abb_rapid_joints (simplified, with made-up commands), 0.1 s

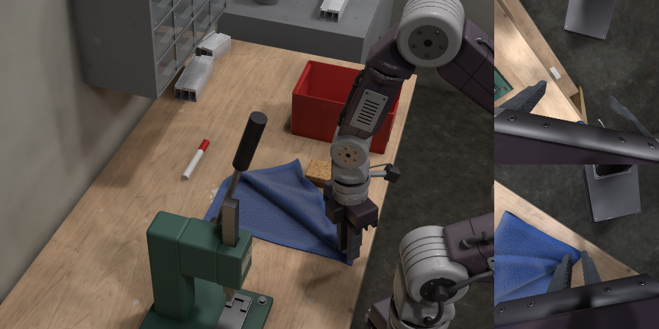R joints 43 45 122 -1 18 -44, 272 -388 37, -8 7 -99, -2 100 7, 20. L joints -28 40 77 0 63 28, 459 -21 210, 0 0 -100, 0 100 0, 110. Torso joints 772. Camera 860 313 1031, -34 -67 -66, -90 44 2
T_ROB_R: MoveAbsJ [43.1,45.5,121.8,-1.0,18.4,-43.5], v10, fine, tool0;
T_ROB_R: g_MoveTo 19.6;
T_ROB_L: MoveAbsJ [-27.5,40.0,77.1,0.0,62.9,27.6], v10, fine, tool0;
T_ROB_L: g_MoveTo 110.0;
Set_torso [772.3];

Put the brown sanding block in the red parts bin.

T_ROB_R: MoveAbsJ [47.2,39.7,122.1,-0.8,23.0,-44.2], v300, fine, tool0;
T_ROB_R: g_MoveTo 27.5;
T_ROB_L: MoveAbsJ [-27.6,39.9,77.2,-0.1,62.9,27.6], v10, fine, tool0;
